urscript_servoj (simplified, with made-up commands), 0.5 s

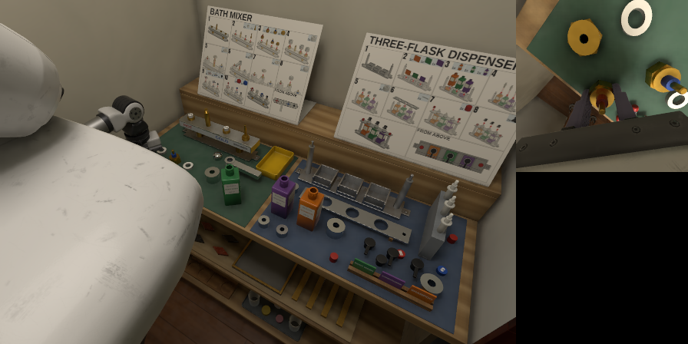R joints -96 89 87 110 90 93 113, 596 307 16, 0 0 -100, 79 -61 1, 34. Torso joints 600. Camera 97 -315 676, 66 30 -69, 40 -91 -1
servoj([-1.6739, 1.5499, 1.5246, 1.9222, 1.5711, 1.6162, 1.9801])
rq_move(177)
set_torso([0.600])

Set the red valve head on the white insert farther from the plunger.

servoj([-1.6108, 1.6544, 1.4148, 1.8451, 1.4466, 1.6913, 1.7215])
rq_move(201)
